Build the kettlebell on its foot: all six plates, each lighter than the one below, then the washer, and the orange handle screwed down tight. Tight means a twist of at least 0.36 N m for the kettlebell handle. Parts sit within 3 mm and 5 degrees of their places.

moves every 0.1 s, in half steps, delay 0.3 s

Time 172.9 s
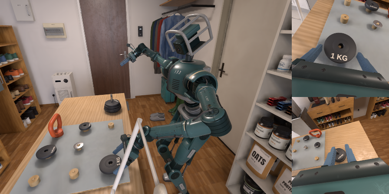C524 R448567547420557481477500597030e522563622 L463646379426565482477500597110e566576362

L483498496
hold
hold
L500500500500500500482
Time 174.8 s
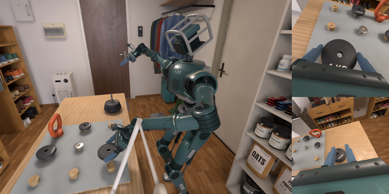C524 R448567547420557481477500597030e521563622 L451636394425565492489500599106e552571366

L461462606501524502500e438480533
L463466607500524500500e439480537
L461462608501524502500e439478542
L462466605501524502500e438478549
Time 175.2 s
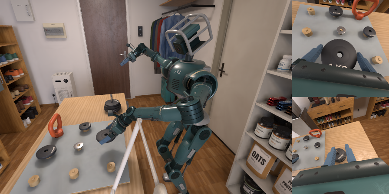C524 R448567547420557481477500597030e522563622 L444630413424565503504500600106e543568370

L462462605501524502500e441474552
L465464607501524502500e441474558
L463462607501524502500e446474560
L464464605501524502500e449474566
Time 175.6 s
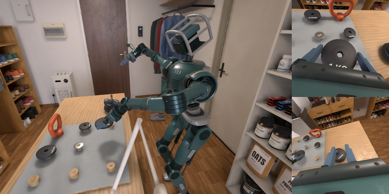C524 R448567547420557481477500597030e521563622 L435624438426565518524500597106e526562382

L464464603501524502500e452476569
L464464603501524502500e452480575
L462462605501524502500e457488575
L465464600501522502500e460504572
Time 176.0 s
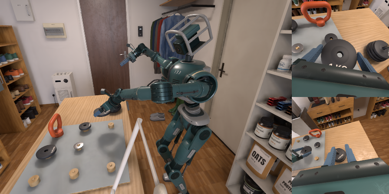C524 R448567547420557481477500597030e521563622 L427618461430565531540500592106e515557396

L470468585501520502500e467510563
L478476565501516502500
L487482533
L497492510
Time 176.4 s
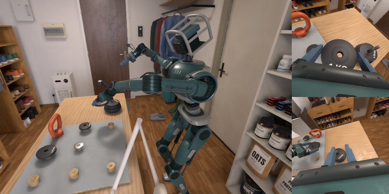C524 R448567547420557481477500597030e521563622 L420612483437565542555500583106e507557411

hold
hold
hold
hold
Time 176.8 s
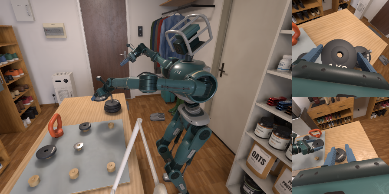C524 R448567547420557481477500597030e522563622 L418610489439565545560500580106e506559415

L501492497
hold
hold
hold
L509494527
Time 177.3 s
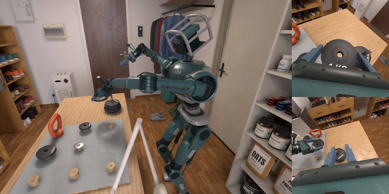C524 R448567547420557481477500597030e522563622 L418610489439565545560500580106e506559414

L517496558
L524498587
L525500595
L525498600
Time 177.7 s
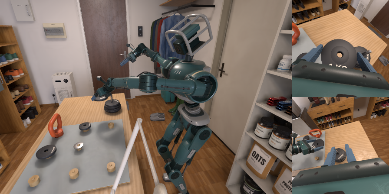C524 R448567547420557481477500597030e522563622 L419610494439565545559500580106e505557418

L526498597
L523498590
L522500575
L515510554
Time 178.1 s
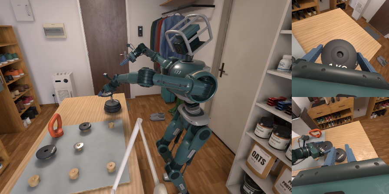C524 R448567547420557481477500597030e521563622 L424611515439565545559500581106e502556432

L511522534e496510534
L506530515e498514516
L503530503e497514508
L501538497e496520506
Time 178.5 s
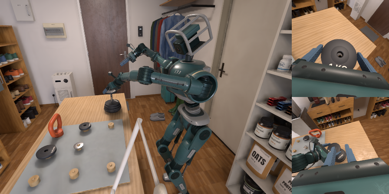C524 R448567547420557481477500597030e522563622 L427614527438565545559500581106e502558442

L501546497e497524503
L504562500e496540501
L504566499e494558496
L504560500
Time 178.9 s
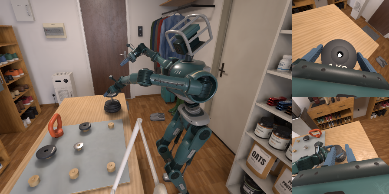C524 R448567547420557481477500597030e521563622 L427623528438565545559500581106e501563444

L504536499
L504514500
hold
L503496501
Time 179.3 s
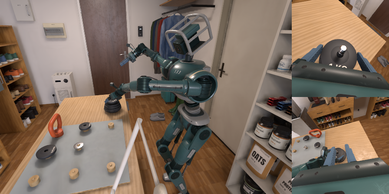C524 R448567547420557481477500597030e522563622 L427636528438565545559500581106e500573445

hold
L503500501500502500510
hold
hold
hold
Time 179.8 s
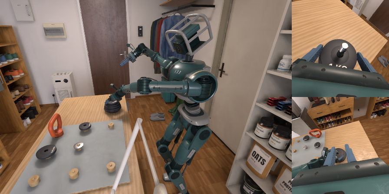C524 R448567547420557481477500597030e522563622 L427636528438565545560501580107e500573445

hold
hold
hold
hold
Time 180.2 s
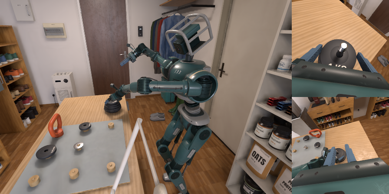C524 R448567547420557481477500597030e522563622 L427636528439564546560500580110e500573445

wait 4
L521486483
L542468464500498500500
L542446442500494500500
L529434432501492502500e511444425
L512424422501488502500
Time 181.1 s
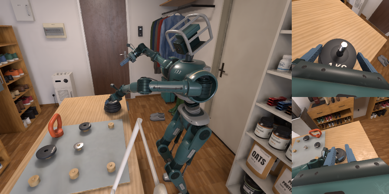C524 R448567547420557481477500597030e522563622 L430635526439565545560501580110e500570439

L502424413501484502500
L497434402501482502500
L496448392501480502500e530462425
L495466386499478503500e534468428
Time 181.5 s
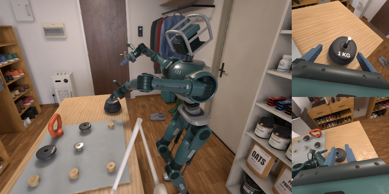C524 R448567547420557481477500597030e522563622 L435623513435564542555501583110e502562427

L494478384499476503500e535482430
L496488381501478502500e538496427
L495494379501478502500e539500431
L497498379500476504500e539504437
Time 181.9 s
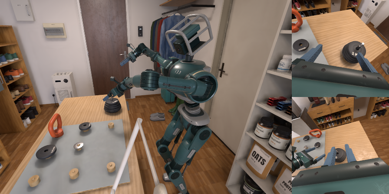C524 R448567547420557481477500597030e522563622 L434611488428562531541502591110e510553407

L497500380500476504500e543504440
L497500380499478503500e544504444
L497500379499478503500e547506445
L497500379500476504500e546508449
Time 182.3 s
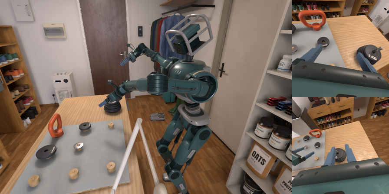C524 R448567547420557481477500597030e522563622 L433610467423560521527502596110e516554396

L497500379500476504500e546510454
L497500379499476503500e546508458
L499500378499476503500e543510463
L499500378500478504500e544510465
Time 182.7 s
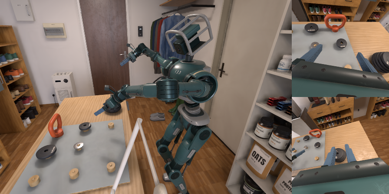C524 R448567547420557481477500597030e522563622 L432610442419558508511502599110e525555385

L499500378500478504500e538510472
L497500380499478503500e535510475
L497500380499476503500e532512478
L499500380501476504500e529510482
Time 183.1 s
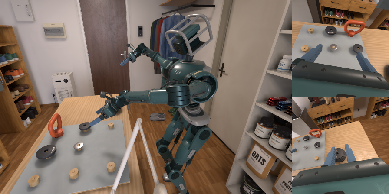C524 R448567547420557481477500597030e522563622 L431610413417555493493503600110e537558375

L501500379501476504500e525508486
L501498379500476504500e521510487
L499498380499478503500e516506491
L500500382499478503500e509508494
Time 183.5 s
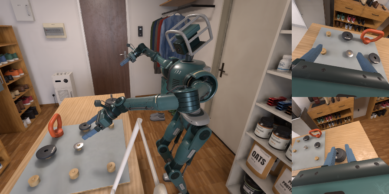C524 R448567547420557481477500597030e522563622 L430610388418554479476501597110e543560371

L500498382500478504500e503508497
L501500400500480504500
L501500422499484503500
L500500457
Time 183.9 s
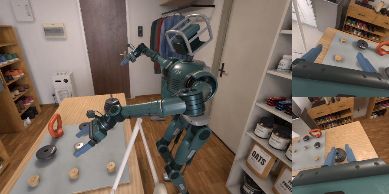C524 R448567547420557481477500597030e522563622 L430609366421552467463501593110e545561370

L500498485
hold
hold
hold
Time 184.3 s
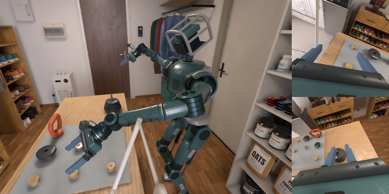C524 R448567547420557481477500597030e522563622 L430609349424551459453500588110e544563370

hold
B501501496
B502503484
B505507467
B508511450
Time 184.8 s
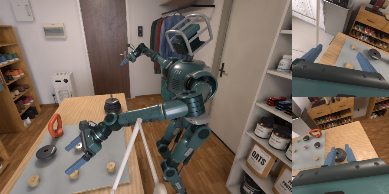C524 R449567547420557481477500597030e522563622 L429609350424550459453501588110e544563370

B510513438
B511514432
L500500500500498500500 B511514431
B510514436
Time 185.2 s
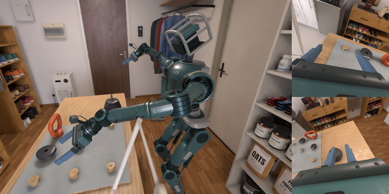C524 R453567557419557489487500599030e531563623 L413609362420550467463500593110e533563370

B508512445
B506509459
B504505476
hold
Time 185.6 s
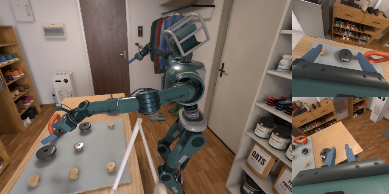C524 R464567574418557507508500600030e557563622 L385609392415550484482500598110e500563376

hold
hold
hold
hold
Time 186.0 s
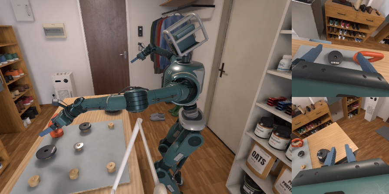C524 R467567578419557510512500599030e562563621 L380609399415550488486501599110e494563378

L497534499
L496568495
L495598493500498500500
L493604492e481552516
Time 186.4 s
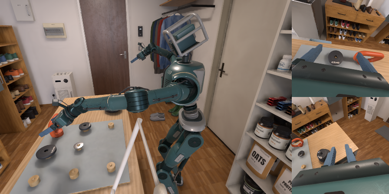C524 R467567578419557510512500599030e562563621 L380611399414550488486500599110e494564378

L496596495e480546521
L496574495
L499542496
L499514498
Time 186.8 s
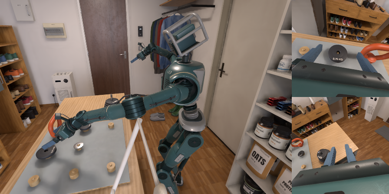C524 R467567577419557510512500599030e562563621 L378631397415550487485500599110e490574381

hold
hold
hold
L487512499
L473524498
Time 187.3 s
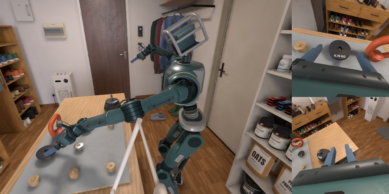C524 R467567577419557510512500599030e562563621 L378637397414550487485500599110e489577382

L464532497
L464530495
L466528496
L469526497
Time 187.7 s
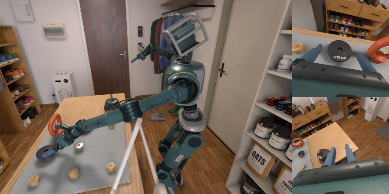C524 R467567577419557510512500599030e562563621 L373641397415550487485500599110e486580387

L480516499
hold
hold
L502500499500500500468
